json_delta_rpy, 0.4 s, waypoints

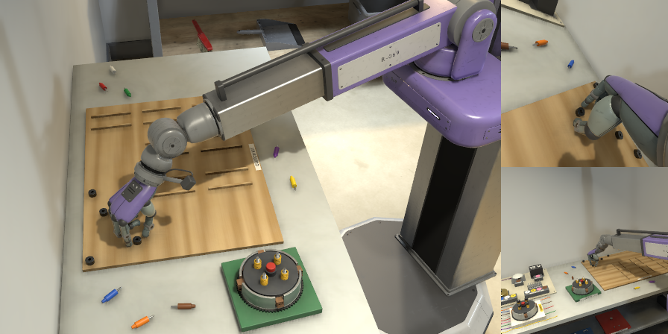R 841 44 884, 0 0 -100, 97 26 0, 11, tips 15 26 122, 15 67 123, 6 36 87, -8 31 78, -18 32 70. Base. Camera 997 916 1847, -32 -67 -67, -90 43 0

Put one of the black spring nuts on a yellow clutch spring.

{"arm": {"position": {"x": 0.0, "y": -0.2, "z": 0.8}, "rotation": {"roll": 0.0, "pitch": -0.1, "yaw": 0.8}, "grip": 0.04, "thumb": {"thumb_x": 0.0, "thumb_y": 5.9, "thumb_z": 0.0}, "index": {"index_x": 0.3, "index_y": -2.7, "index_z": -0.2}, "middle": {"middle_x": -0.3, "middle_y": 0.3, "middle_z": 0.2}, "ring": {"ring_x": 0.0, "ring_y": -0.3, "ring_z": -1.1}, "little": {"little_x": 0.2, "little_y": 0.2, "little_z": 0.7}}, "base": {"forward": 0.0, "left": -0.1, "turn_left": 0.0}}
